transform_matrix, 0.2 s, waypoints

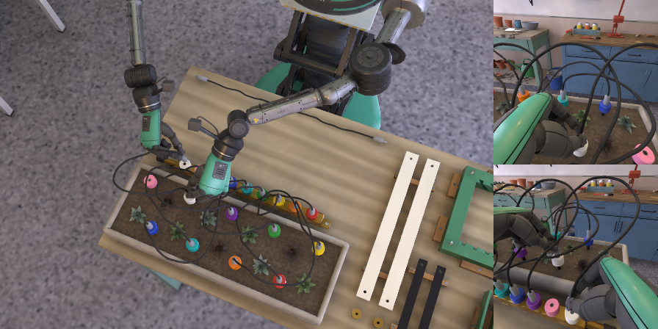R 648 -189 117, 3 60 -80, 100 0 4, 0, tips 16 40 125, 17 55 127, 7 44 65, -10 42 58, -22 40 53. L 737 -108 146, 31 -55 -78, -90 -43 -5, 0, tips 17 -38 125, 16 -56 126, 7 -43 70, -10 -41 62, -22 -40 56. Base. Camera 1035 269 1413, -31 -20 -93, -40 92 -7
right matrix: -0.027 0.999 0.029 0.648 0.797 0.004 0.604 -0.189 0.604 0.039 -0.796 0.117; gripper: 0.000; thumb: 0.016 0.040 0.125; index: 0.017 0.055 0.127; middle: 0.007 0.044 0.065; ring: -0.010 0.042 0.058; little: -0.022 0.040 0.053
left matrix: 0.300 -0.903 0.307 0.737 -0.718 -0.426 -0.551 -0.108 0.628 -0.055 -0.776 0.146; gripper: 0.000; thumb: 0.017 -0.038 0.125; index: 0.016 -0.056 0.126; middle: 0.007 -0.043 0.070; ring: -0.010 -0.041 0.062; little: -0.022 -0.040 0.056
base: 0.000 0.000 0.000

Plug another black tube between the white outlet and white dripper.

right matrix: -0.028 0.999 0.029 0.648 0.797 0.004 0.604 -0.190 0.604 0.040 -0.796 0.117; gripper: 0.001; thumb: 0.016 0.050 0.122; index: 0.018 0.043 0.122; middle: 0.007 0.045 0.066; ring: -0.011 0.042 0.059
left matrix: 0.298 -0.907 0.298 0.736 -0.715 -0.418 -0.560 -0.109 0.632 -0.046 -0.773 0.146; gripper: 0.005; thumb: 0.015 -0.032 0.124; index: 0.015 -0.062 0.125; middle: 0.006 -0.044 0.074; ring: -0.010 -0.041 0.063; little: -0.021 -0.040 0.056
base: 0.001 0.000 0.000
